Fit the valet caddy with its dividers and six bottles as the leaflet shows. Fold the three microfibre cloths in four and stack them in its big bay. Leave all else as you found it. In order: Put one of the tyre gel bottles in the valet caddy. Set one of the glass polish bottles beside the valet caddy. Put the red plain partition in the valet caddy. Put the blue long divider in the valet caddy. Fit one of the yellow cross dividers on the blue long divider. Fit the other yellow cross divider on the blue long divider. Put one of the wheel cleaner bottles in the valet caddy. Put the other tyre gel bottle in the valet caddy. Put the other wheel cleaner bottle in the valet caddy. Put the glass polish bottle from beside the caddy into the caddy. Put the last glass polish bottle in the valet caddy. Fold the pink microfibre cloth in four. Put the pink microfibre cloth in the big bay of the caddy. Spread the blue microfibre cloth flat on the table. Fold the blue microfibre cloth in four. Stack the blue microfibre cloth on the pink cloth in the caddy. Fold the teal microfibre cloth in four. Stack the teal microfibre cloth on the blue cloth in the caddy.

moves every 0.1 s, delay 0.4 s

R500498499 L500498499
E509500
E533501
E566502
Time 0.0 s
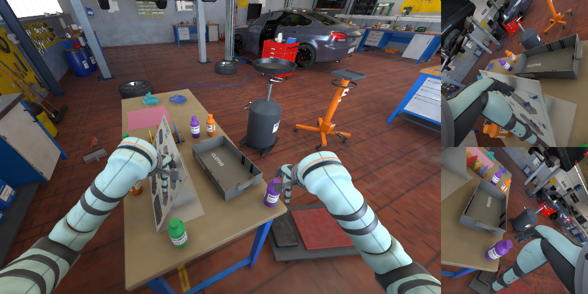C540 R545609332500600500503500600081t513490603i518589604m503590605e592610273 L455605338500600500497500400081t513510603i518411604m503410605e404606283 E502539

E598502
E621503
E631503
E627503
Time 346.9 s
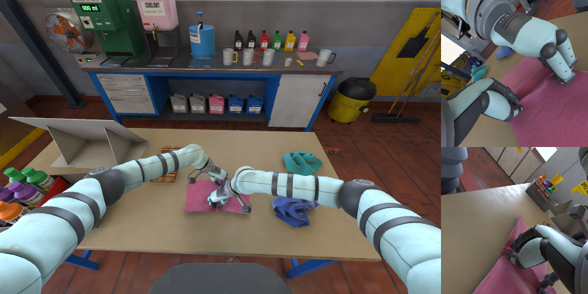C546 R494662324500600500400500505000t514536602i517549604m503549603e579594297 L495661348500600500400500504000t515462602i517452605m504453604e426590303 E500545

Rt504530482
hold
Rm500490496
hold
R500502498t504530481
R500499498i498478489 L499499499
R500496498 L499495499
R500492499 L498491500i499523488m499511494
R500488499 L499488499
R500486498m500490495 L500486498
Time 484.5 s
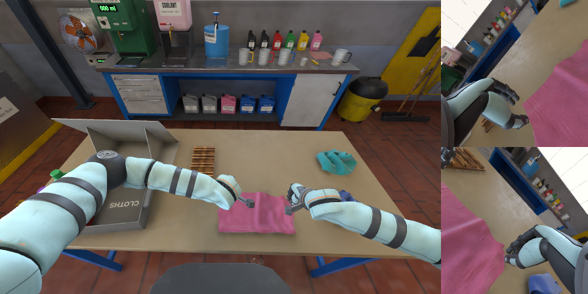C546 R561646322500600500509500600001t513533605i518545606m504548605e620588257 L505646330500600499489499401032t513483605i518439606m504439606e430580308 E500545

Rt501511496i499493497m500499499
Rt501503499i498498499m500500501
Rt501500500i498501500m500501500
Rt501502499i499498499m500499499
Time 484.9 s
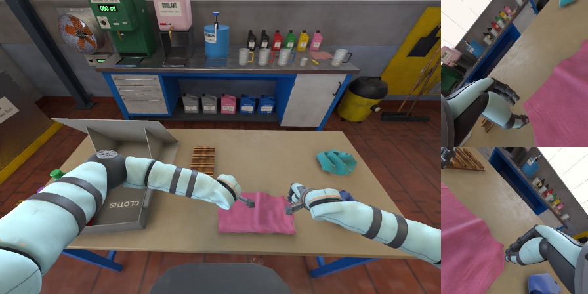C546 R561646322500600500509500600000t512536605i518542606m504542605e620588257 L505646330500600499489499401032t513483605i518439606m504439606e430580308 E500545

Rm500499499
hold
hold
hold
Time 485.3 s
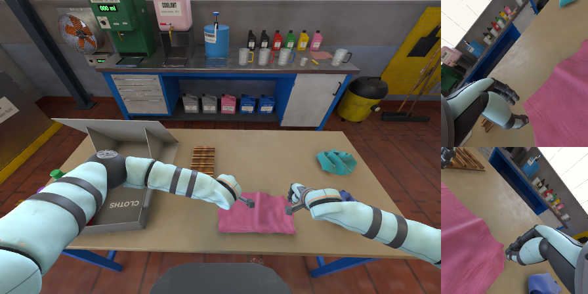C546 R561646322500600500509500600000t511538604i518543606m503543605e620588257 L505646330500600499489499401032t513483605i518439606m504439606e430580308 E500545

Ri500498499
Rt501502499
hold
hold
Ri499498500
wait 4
Ri500498499
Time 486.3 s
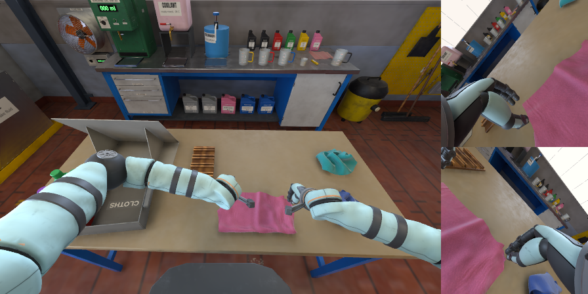C546 R561646322500600500509500600000t511538603i519543606m503543605e620588257 L505646330500600499489499401032t513483605i518439606m504439606e430580308 E500545

hold
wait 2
Rt501503499
hold
hold
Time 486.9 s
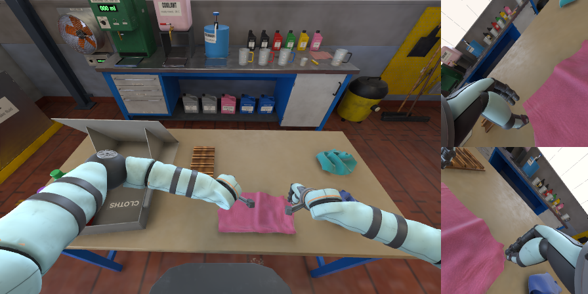C546 R561646322500600500509500600000t511537604i519541605m503543605e620588257 L505646330500600499489499401032t513483605i518439606m504439606e430580308 E500545

Rt500502499i500501500
hold
Ri501501500
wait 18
R499501500t500501499 L499501500501500500500t500502500i500498500m500498500
R499504500t500494500i501508502m500506501 L499504501
R499507500t500483501i502519503m500516501 L500507502500501500500
R499508501500501499500t500478501i501524502m500518501 L500508503500502500500
R499509501t501482500m500515500 L500509503501502500500
R500510501t501490500i499512498 L500510503501502500500
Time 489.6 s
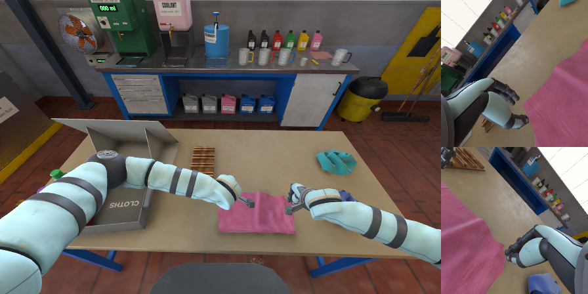C546 R561646322500600500509500600000t511536603i519540605m503543605e620589257 L505646330500600500489500401032t512483605i518438606m504438606e430581308 E500545

R499509500501501500500t501497500i498505498 L500510502500502500500
R499509500e497504501 L500510501
R500510499i499500499 L500510500
R500510499t501501500 L499510500
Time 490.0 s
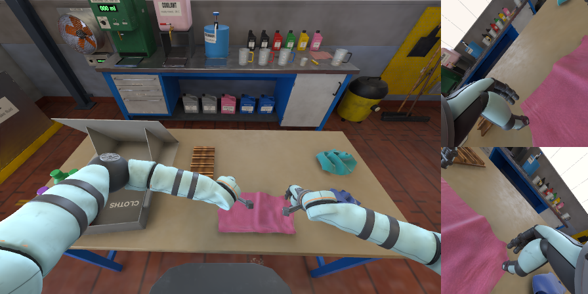C546 R561650323500600499510501599031t511517604i520560608m503560606e618591257 L505650332500600500487500401035t512485605i518437606m503437606e431583307 E500545

R499509500500501500500 L499509500
R498507500i499499500 L499508499
R499505499 L499506499
R500504499 L499503499
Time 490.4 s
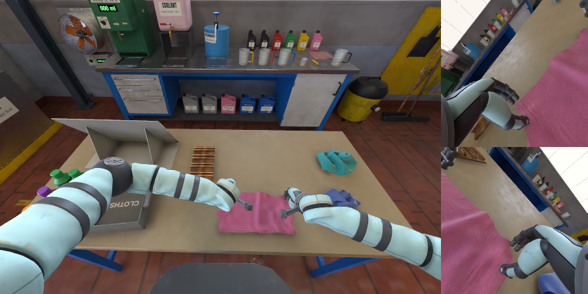C546 R561656323500600500511500599038t512514604i519564606m503564605e617594257 L505656333499600500485500401035t512485605i518437606m503437606e432586306 E500545

L499501498
hold
hold
hold
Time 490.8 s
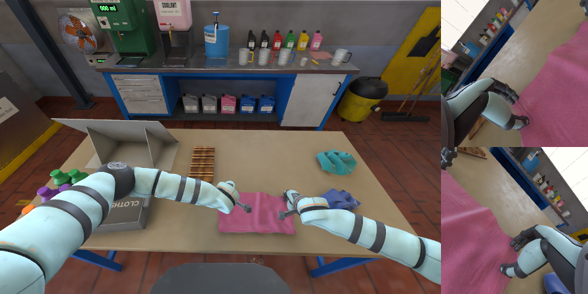C546 R561660324500600500512500599037t512514604i518564605m503564605e616596256 L505660333500600500485500401035t512485605i518437606m503437606e433587305 E500545

R499499499
R499500499 L499500499
R499501499
R499501499 L500500499
R499502499
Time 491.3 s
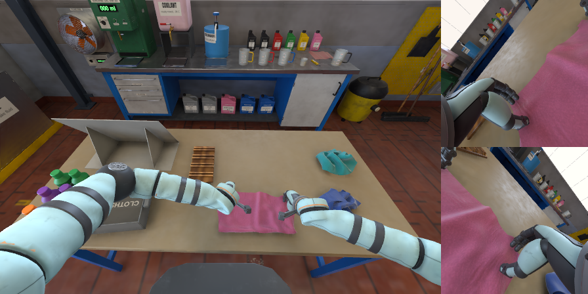C546 R561660324500600500512500599037t512514604i518563605m503564605e616596256 L505660333500600500485500401035t512485605i518437606m503437606e433588305 E500545

R499502499 L499499500
Rt501501500 L499500500
hold
Ri501500500 L499500500
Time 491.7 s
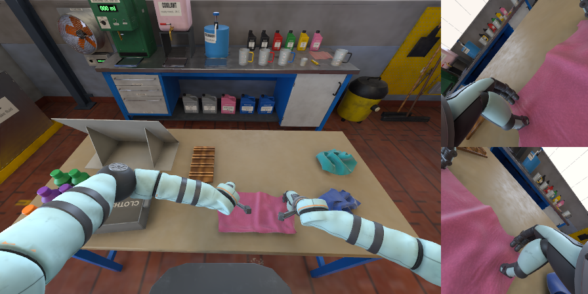C546 R561661324500600500512500599037t512514604i517563605m503564605e615596256 L506661333500600500485500401035t512485605i518437606m503437606e433588305 E500545

L499501500
hold
Rt501501501
Rt501501500 Lt501495499i500504499m500502499
Rt502514498i500491499m501495499 Lt501489498i500508498m500504499
Rt503527492i499482496m501490497 Lt502483496i500511497m500506498
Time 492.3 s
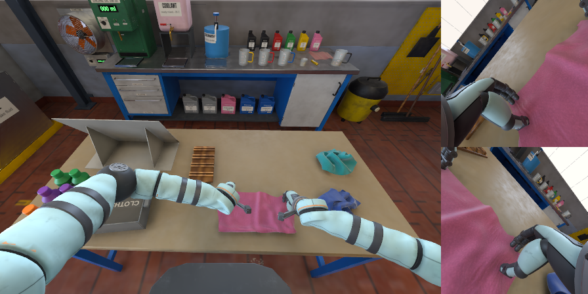C546 R561661324500600500512500599037t512514604i518563605m503564605e615596257 L506661334500600500485500401036t512485605i518437606m503437606e433588305 E500545

Rt503533488i499478493m501488496 Lt501483496i500510498m500505499
Rt503527488i499481493m500488497 L499500499t502479493i499513497m500508498
Rt501511496i500491497m500493499 L499500499t502483494i499511497m500507498
R500500498t500503500i500494499m500498501 Lt501493498i500506498m500505499
Rt500498502i500497500m500501502 L499500498t500499501i500503500m500502501
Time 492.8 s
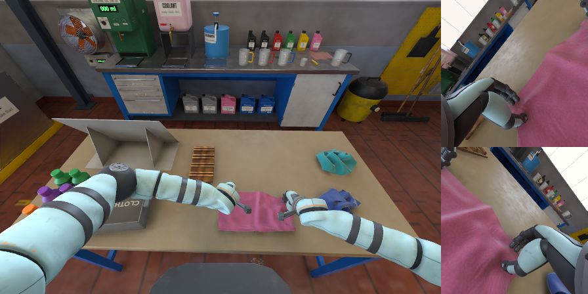C546 R561661324500600500512500599011t514531601i517552603m504557603e615596257 L506662333500600500485500401017t513474602i518446603m503442604e433588305 E500545

Rt499496503i500498501 L499500499t499502502i500501501
R499502499t499495503i500499501 Lt499504503i500500501
Rt499495502m500500501 L499501500t499504502m500500501
Ri500501501 L499502499t500505502i500499501
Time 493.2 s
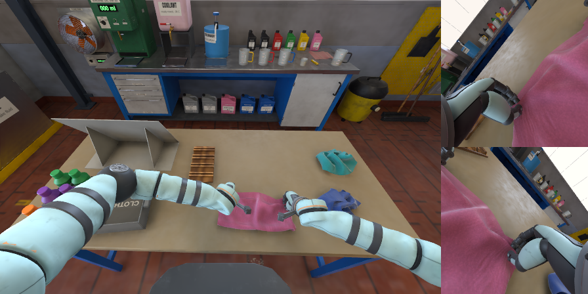C546 R561662324500600500512500599000t514538599i517549603m504550602e615596256 L506662333500600500485500401001t514463600i517451603m504449602e433589305 E500545

Rt500496501i500502501m500501501
R500502499t500494502i500505501m500503501 L499501499t499508502i500496501m500497501
Rt500491502i500507502m500505501 Lt499511502i500493501m500496501
Rt500491502i501508502m500506501 Lt499511502m500495501
Rt500489502i501509502m499506501 Lt499511502i501493501
R500501499t500489502i501510502m499505501 L499501499t500510502i501495501m500496501
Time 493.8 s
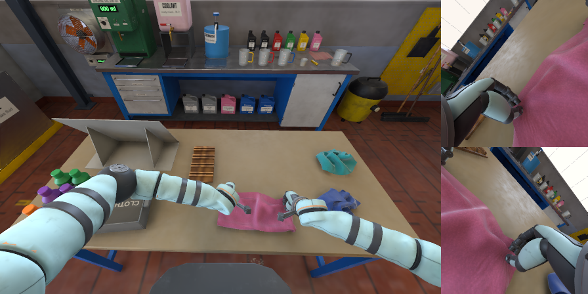C546 R561662324500600501512499599004t513533602i517548604m504550604e615597257 L506662334500600501485501401003t514466602i517452604m503449604e433589305 E500545

Rt500489502i501511502 Lt500510502i501496501
Rt500490502i500510502m500503501 Lt500509502i500497501
Rt500499501i500503501m500501500 L499501499t500502501i500499500m500499500
Rt501511498i500495499m500496499 L499501499t501488497i499508498m500504499
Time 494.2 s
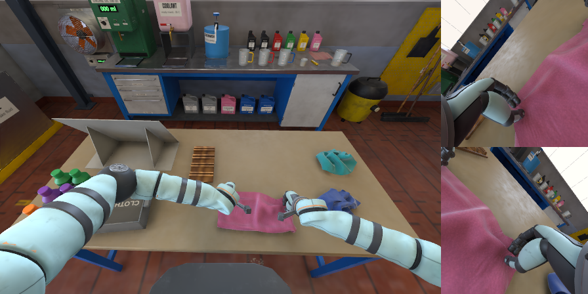C546 R561661324500600500512499599011t513529603i518550604m504554605e615597257 L506662334500600500485500401014t513472603i517446605m503445605e433589305 E500545

Rt503522492i499487496m501492497 Lt503475491i499517494m500509497
Rt504529487i499482493m501490496 Lt504468484i499522491m500512495
Rt504527485i499481492m501490496 Lt504474485i499517492m500510496
Rt503523486i500483492 Li499517492m500507497
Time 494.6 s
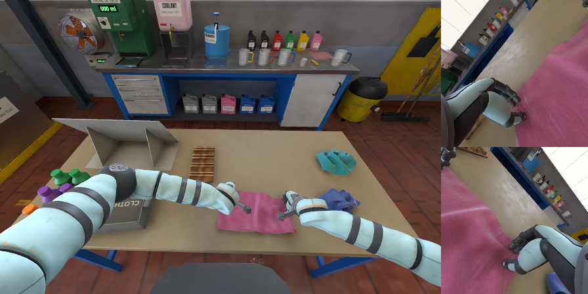C546 R561661324500600500512500599020t512524605i518554605m503557605e615596257 L506661334500600500485500401021t512476604i518443605m503443605e433588305 E500545

Ri499483492m500495498 L499500499t505477487
Rt503521488i499484493m500496499 Lt505478488
R500501499t503518491i501486494 Lt504481490i499516494m501505499
R500502499t502513494i497489496m500497500 Lt503486493i498513495
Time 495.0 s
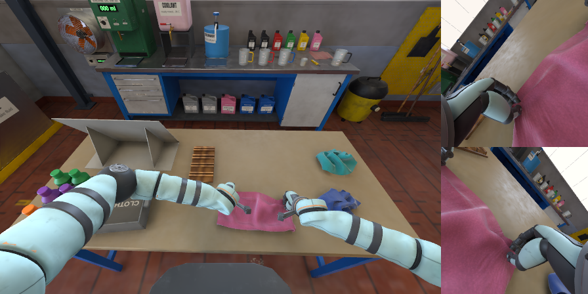C546 R561662324500600500512500599000t514537601i517548603m504548602e615597256 L506662333500600500485500401000t512463600i517452603m503452602e433589304 E500545

Rt501507498i494495499m500498500 L500501499t502490496i497509497m501503500
Rt502503500i496497500m500499501 Lt501494498i497506498m500502500
Rt503510496i498491497m500496499 Lt503488495i498510496m500504499
Rt504512495i498490496m500494498 L499502500t503487494i499512495m500505498
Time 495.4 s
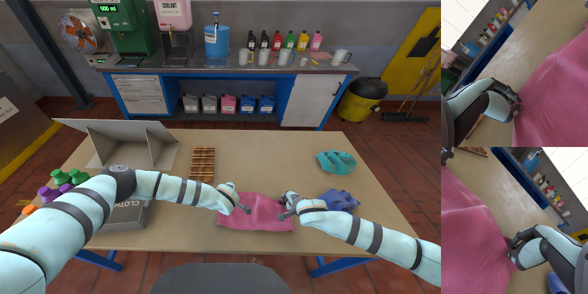C546 R561662324500600500512500599000t513539600i523545603m504548603e615597257 L506662333500600500485500401000t513461600i520452603m503452602e433589305 E500545

R501502500t506521489i498484492m500491496 Lt505478488i498518492m501508497
Rt507525485i498481490m500489495 Lt506475485i498520490m501509496
Rt507526484i498480489 L499501499t505474484m501510496
Rm501489495 Li497520489m500510495
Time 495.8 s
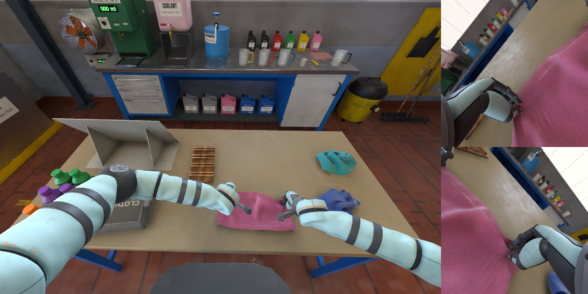C546 R561662324500600501512499599000t510539601i518546604m504549604e615597257 L506662334500600501485501401000t512461601i518453604m503452604e434589305 E500545

hold
R500501498i498480489m501488494 Lt506474483m500511495
Rt507526483 Li498521489
hold
Lt506473483
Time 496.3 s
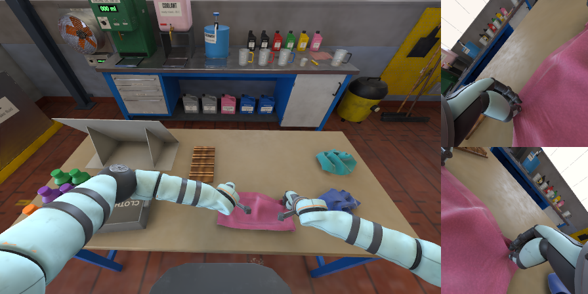C546 R561662324500600501512499599000t510540601i518545604m503548604e615597257 L506662334500600501485501401000t512461601i519453604m504453604e433589305 E500545

L499501500
Li498521489
L499501499
hold
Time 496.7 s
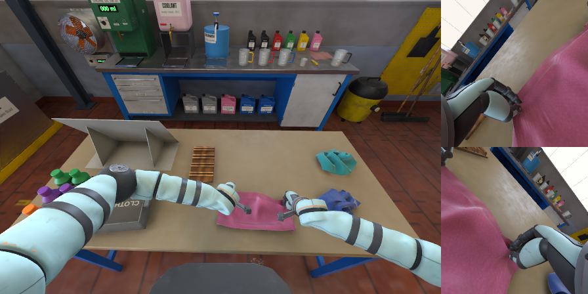C546 R561661324500600500512500599000t509540601i517545604m501548604e615597257 L506662334500600501485501401000t511461601i518453604m502453604e433589305 E500545

R501498500 L498497499
R502491500 L498490498
R502483500 L497482497500499500500m502511495
R501476500i499479489 L497476495500498499500
R501471501 L496472495500498499500i498522488
R500469501499499500500t508527483 L495471495500498500500t506472482e494486507
R500469502499498500500 L495471496500497500500
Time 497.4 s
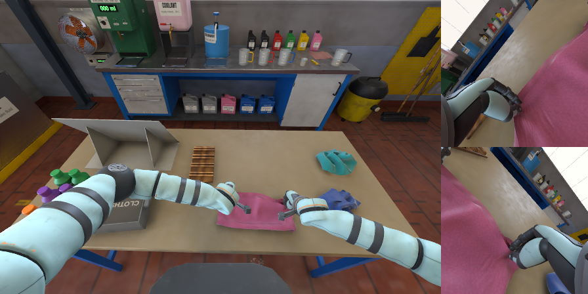C546 R561660324500600500512500599000t509540601i517545604m501548604e616596256 L505660333500600500485500401000t511461602i518453604m502453604e432588305 E500545

R499470503500498500500i499479488m503488494 L496470497499497500500m499511494
R497470504500498500500 L496469498499498501500
R496470503500498499500e504483511 L495470498500498501500
R496469503500498500500 L495470498500497500500
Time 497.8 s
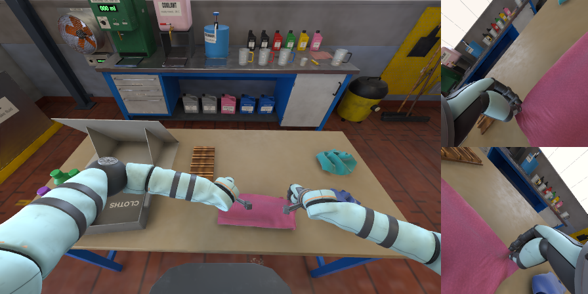C546 R562648324500600500511500599000t509540601i517544604m501548604e619590258 L504649331501600501488501401000t512461602i519454604m505453604e429583307 E500545

R495469504500498500500 L494470499500497500500
R494470504500498500500 L494470499500498500500
R493471505500498500500 L493471500500498500500e495479505
R492471506500498500500 L491471502
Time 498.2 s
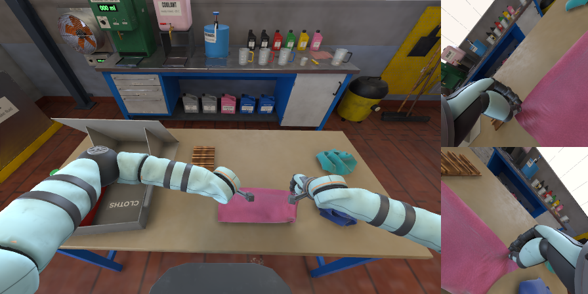C546 R561635326500600499508501600000t510540601i518544604m505548605e621583261 L502636330500600500491500400000t512461602i518454604m502454604e426577309 E500545

R490471506500498500500 L489471504500499501500
R489472507 L489472504500498500500
R488473508500499500500 L488472504500498500500
R487473508 L486473506
